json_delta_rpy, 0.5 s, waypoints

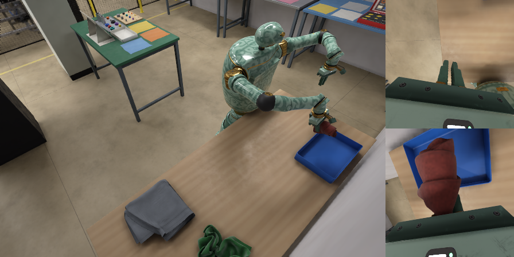R 579 -73 1004, 25 20 -95, -5 -97 -22, 11. L 408 281 1040, 0 1 -100, -31 -95 -1, 9. Base. Camera 725 -1112 1975, -52 41 -75, 68 73 -6

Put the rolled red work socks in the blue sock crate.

{"right": {"position": {"x": 57.4, "y": -6.1, "z": -38.6}, "rotation": {"roll": 14.4, "pitch": -2.9, "yaw": -29.2}, "grip": 0.06}, "left": {"position": {"x": -0.1, "y": 0.0, "z": 0.0}, "grip": 0.09}, "base": {"forward": 0.1, "left": 0.0, "turn_left": 0.0}}
